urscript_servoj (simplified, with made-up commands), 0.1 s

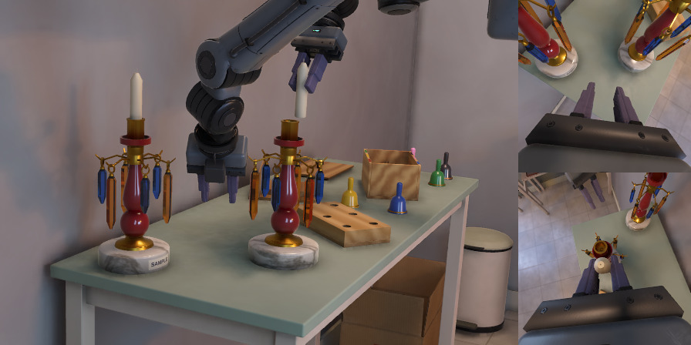R joints 72 35 -75 118 -64 -13 -91, 427 20 341, 16 57 -81, 96 -26 0, 24. L joints 83 62 -118 92 -29 21 -132, 493 290 176, 16 -58 -80, -97 -26 0, 36. Torso joints 626. Base. Camera 21 1584 518, 29 -93 -22, -95 -31 4
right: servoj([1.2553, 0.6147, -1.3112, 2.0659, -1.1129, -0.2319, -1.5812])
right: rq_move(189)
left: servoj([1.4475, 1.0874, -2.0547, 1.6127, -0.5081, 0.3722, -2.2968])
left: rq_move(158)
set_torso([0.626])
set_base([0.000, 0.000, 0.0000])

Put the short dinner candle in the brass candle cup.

right: servoj([1.2779, 0.5959, -1.2995, 2.0895, -1.1404, -0.2285, -1.5276])
right: rq_move(212)
set_base([0.000, 0.000, 0.0001])
